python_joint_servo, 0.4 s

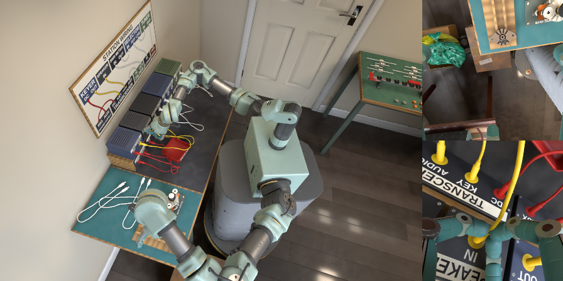R joints 96 48 -97 116 95 -104 33, 549 -262 119, 46 -18 -87, 34 94 -1, 2, tips 0 -14 132, 4 3 130, -7 5 130. L joints 121 48 -93 97 -118 135 -89, 458 282 310, 0 0 -100, 0 -100 0, 142, tips 0 82 147, 71 -41 147, -71 -41 147. Torso joints 261. Base. Camera 352 508 1190, -8 -55 -83, -100 6 5
right.servo_j([1.675, 0.833, -1.699, 2.032, 1.661, -1.809, 0.573])
right.gripper.move(0.002)
right.move_thumb(0.000, -0.014, 0.132)
right.move_index(0.004, 0.003, 0.130)
right.move_middle(-0.007, 0.005, 0.130)
left.servo_j([2.107, 0.846, -1.630, 1.696, -2.052, 2.365, -1.557])
left.gripper.move(0.142)
left.move_thumb(0.000, 0.082, 0.147)
left.move_index(0.071, -0.041, 0.147)
left.move_middle(-0.071, -0.041, 0.147)
torso.move(0.261)
base.move(0.000, 0.000, 0.000)

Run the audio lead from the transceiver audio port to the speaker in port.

right.servo_j([1.738, 0.840, -1.698, 2.060, 1.802, -1.837, 0.584])
right.gripper.move(0.025)
right.move_thumb(0.000, -0.021, 0.133)
right.move_index(0.019, 0.010, 0.133)
right.move_middle(-0.017, 0.010, 0.132)
left.servo_j([2.108, 0.848, -1.629, 1.699, -2.051, 2.365, -1.555])
